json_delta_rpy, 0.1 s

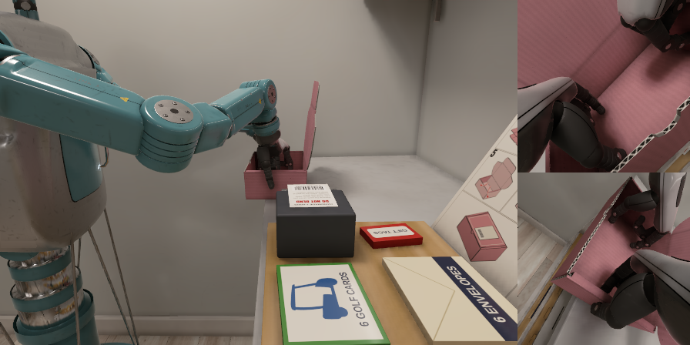R 561 -6 859, 0 -34 -94, 43 85 -31, 0, tips 14 36 122, 17 55 122, 6 45 62. L 604 150 837, 0 -2 -100, -93 36 -1, 41, tips 14 -9 124, 15 -86 126, 6 -44 73. Base. Camera 418 -763 1118, 14 95 -28, 99 -16 -4

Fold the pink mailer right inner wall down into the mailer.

{"right": {"position": {"x": 0.0, "y": 0.2, "z": -1.3}}, "left": {"grip": 0.47}}
